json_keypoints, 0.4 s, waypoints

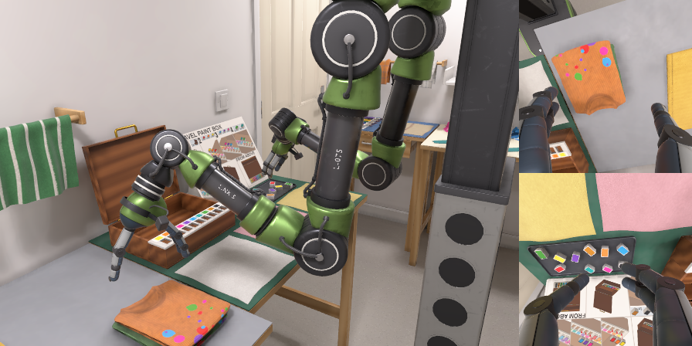R 558 -318 143, 40 -3 -92, 2 100 -2, 45, tips 0 -32 145, 12 30 147, -12 30 147. L 417 400 193, 0 0 -100, 34 94 0, 126, tips 0 75 145, 12 -74 147, -12 -74 147. Base. Camera -167 873 640, 52 -78 -34, -84 -54 -2
{"right": {"points": [510.6, -315.0, 252.8, 557.8, -350.8, 143.6, 559.0, -285.7, 142.1], "thumb": [0.0, -31.8, 145.3], "index": [11.5, 30.4, 146.7], "middle": [-11.5, 30.4, 146.7]}, "left": {"points": [417.2, 400.8, 313.0, 442.5, 469.0, 192.8, 392.3, 331.8, 193.2], "thumb": [0.0, 75.2, 145.4], "index": [11.5, -74.1, 146.5], "middle": [-11.5, -74.1, 146.5]}, "base": [0.0, 0.0, 0.000]}

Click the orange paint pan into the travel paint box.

{"right": {"points": [547.7, -327.3, 225.5, 593.6, -350.6, 112.1, 563.2, -292.4, 107.0], "thumb": [0.0, -31.5, 145.3], "index": [11.5, 30.2, 146.8], "middle": [-11.5, 30.2, 146.8]}, "left": {"points": [417.4, 400.6, 312.7, 442.6, 468.8, 192.5, 392.4, 331.7, 192.9]}}
